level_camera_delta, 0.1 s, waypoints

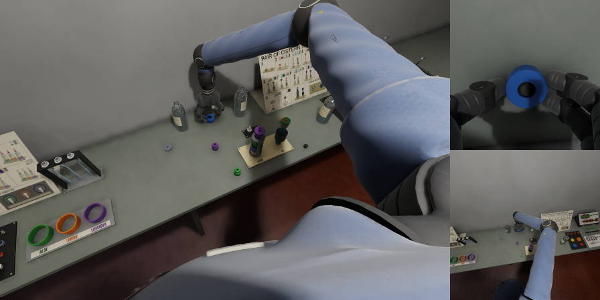R -80 866 772, 0 100 1, -96 0 -27, 42, tips 0 -33 176, 15 32 178, -15 32 178. Base. Head -21 57. Camera 891, 0 84 54, 100 0 0

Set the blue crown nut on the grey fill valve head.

R500499500500500500484t500505498i500496499m500496499 B500501500 E501500
